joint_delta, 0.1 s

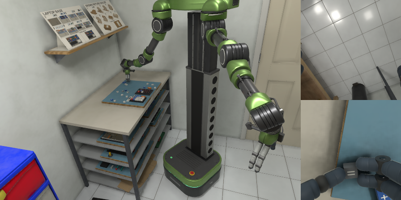R joints 84 32 47 -35 -55 -117, 91 -826 24, 0 0 -100, 67 74 0, 12, tips 0 -15 129, 12 15 130, -12 14 130. L joints 50 78 3 -31 -107 -52, 467 759 295, 0 0 -100, -100 0 0, 126, tips 0 75 145, 12 -74 147, -12 -74 147. Torso joints 771. Base. Camera 1117 954 906, -51 -70 -49, -77 63 -10

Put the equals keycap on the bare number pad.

R496469585502456497488t500502499i500498499m500497499 L500498504500498499500 B500500500
